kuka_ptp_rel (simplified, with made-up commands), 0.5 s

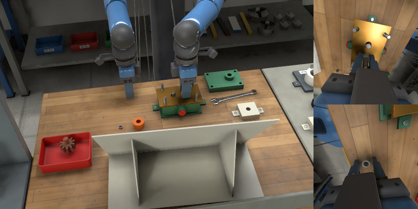R joints -9 -1 98 0 -96 -87, 425 -160 14, 0 0 -100, 99 11 0, 40. L joints -23 17 84 0 -101 -61, 501 35 66, 0 0 -100, -99 -11 0, 23. Torso joints 818. Base. Camera 1353 -45 839, -72 -1 -70, 2 100 -4

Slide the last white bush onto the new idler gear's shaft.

R: GRIP(0.0)
L: GRIP(39.9)
